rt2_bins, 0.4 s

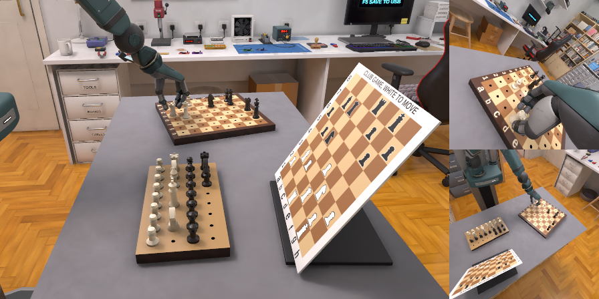R 505 341 905, 0 0 -100, 81 58 0, 23, tips 15 28 124, 24 66 125, 6 66 125. Camera 675 -660 1274, -1 89 -46, 100 1 0

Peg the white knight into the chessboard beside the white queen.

0 129 122 152 128 128 126 193 128 128 128 128 128 128 128 128 128
